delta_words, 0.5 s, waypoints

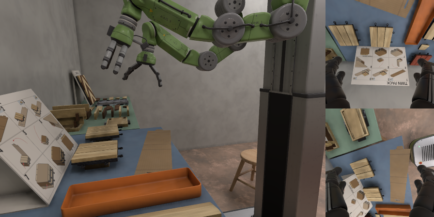R -103 66 1009, -22 97 -2, 97 22 -7, 126, tips 18 -89 137, 18 89 137, -18 89 137, -18 -89 137. L -177 0 694, -42 91 -8, 22 1 -98, 126, tips 18 89 137, 18 -89 137, -18 -89 137, -18 89 137. Base. Camera 1125, -1 19 98, 100 4 0

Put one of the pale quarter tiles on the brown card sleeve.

R left 33 up 16 near 18 tipnear 5 cw 17 tipleft 3t500500500i500500500m500500500r500500500 L left 13 up 4 near 3 tipnear 1 cw 1 tipleft 2t500501500i500500500m500500500r500500500 B500500500
